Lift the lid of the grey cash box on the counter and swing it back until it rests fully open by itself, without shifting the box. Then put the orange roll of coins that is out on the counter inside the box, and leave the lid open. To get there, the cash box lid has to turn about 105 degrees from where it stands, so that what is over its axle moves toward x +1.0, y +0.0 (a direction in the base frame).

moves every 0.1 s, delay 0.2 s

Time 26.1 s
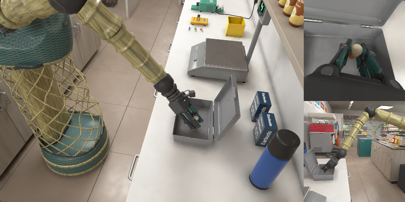C543 R549690410563570466453500412024e440556415

hold
R499502500500500500526
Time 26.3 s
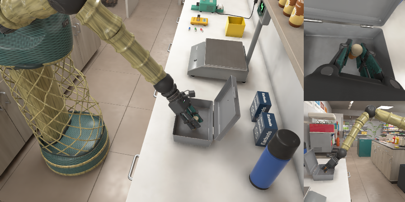C543 R549690410562571466453500412024e440556415

hold
hold
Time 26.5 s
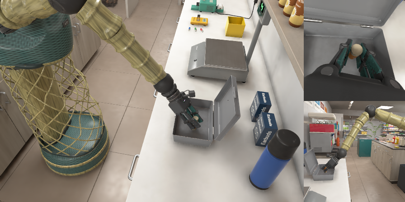C543 R549691410563570466453500412026e440556415

hold
R498496502500500500505
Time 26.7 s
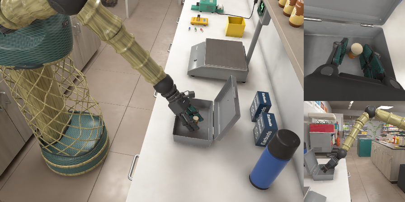C543 R549691410562571466453500412050e440556415

R493487504
R486478507500500500509
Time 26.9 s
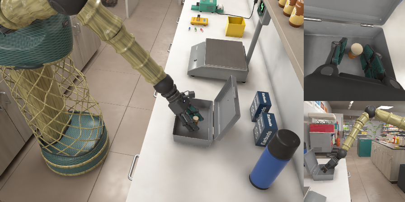C543 R549691411562571466453500412055e440556415

R481470510
R478464512500500500518
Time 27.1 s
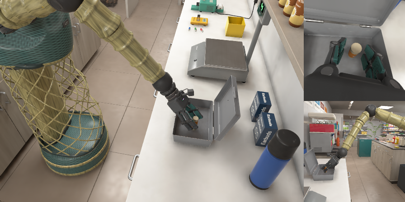C543 R546686412563571467453500412064e438552415

R476460513
R474459513500500501527
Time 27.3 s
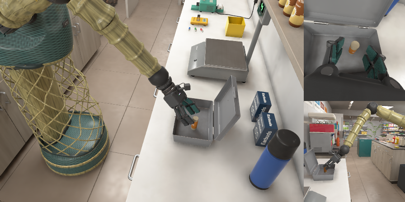C543 R541679414563570467453500412076e433544415

R473458513e473460505
R474460513500500500519
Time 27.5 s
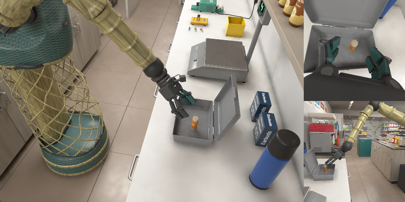C543 R536670417563570467453500412093e428536416

R480470510
R488481506
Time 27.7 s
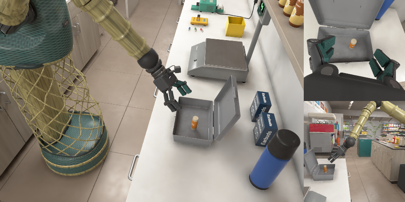C543 R530661420563570467453500412111e422528416

R495491503
hold
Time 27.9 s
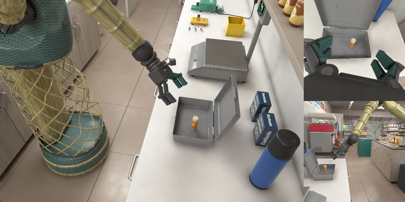C543 R527657422563570467453501412112e419524417

hold
hold
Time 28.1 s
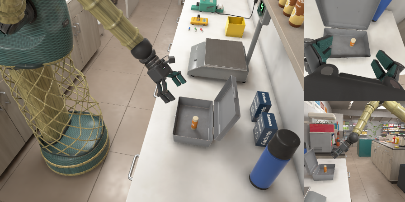C543 R527656422563570467453500412112e418523417

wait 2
R500500500
hold
R500500500
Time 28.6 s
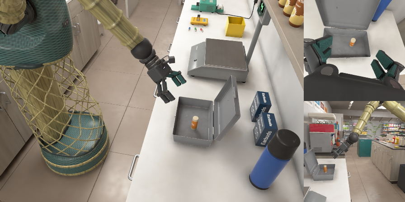C543 R527656422563570467453500412112e418523417

hold
hold
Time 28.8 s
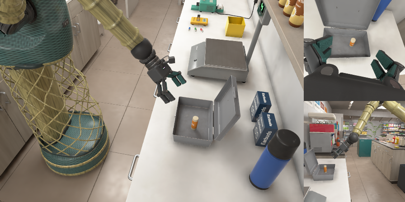C543 R527656422563570467453500412112e418523417

hold
hold
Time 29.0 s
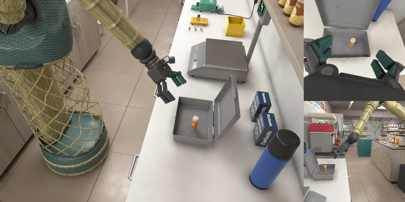C543 R527656422563570467453500412112e418523417

hold
hold
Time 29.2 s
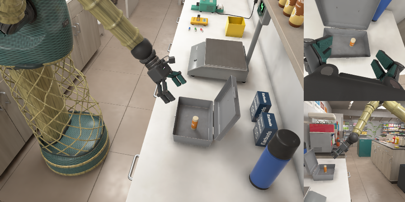C543 R527656422563570467453500412112e418523417

hold
hold
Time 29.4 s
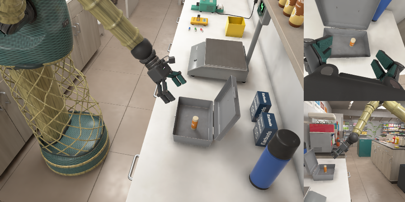C543 R527656422563570467453500412112e418523417

done
